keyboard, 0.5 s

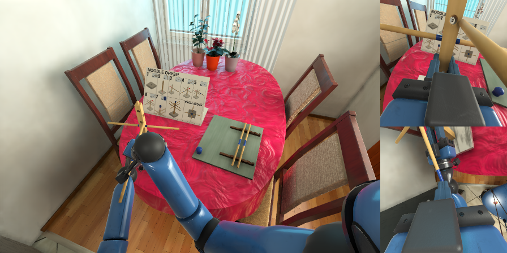R -191 517 367, -41 80 44, 83 52 -18, 0. L -219 616 571, 12 1 99, 99 0 -12, 23. Base. Head -14 45. Camera 782, 0 70 71, 100 0 0

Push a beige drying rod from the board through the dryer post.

R> d64 f21 w55 k2 e2 l2 L> x23
